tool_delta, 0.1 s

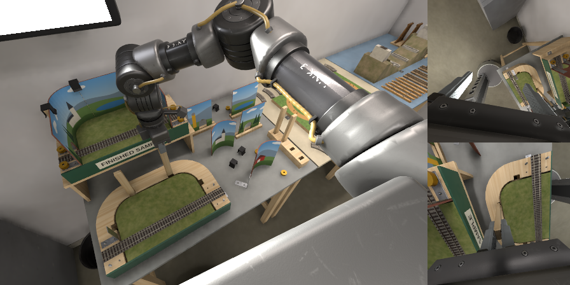R -168 530 395, -1 100 0, 51 0 -86, 11. L -478 268 25, 0 100 0, 21 0 98, 110. Base. Head -23 52. Camera 766, 0 79 62, 100 0 0

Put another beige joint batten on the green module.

R500500506500500500489 L500500500 B500500500 E500500
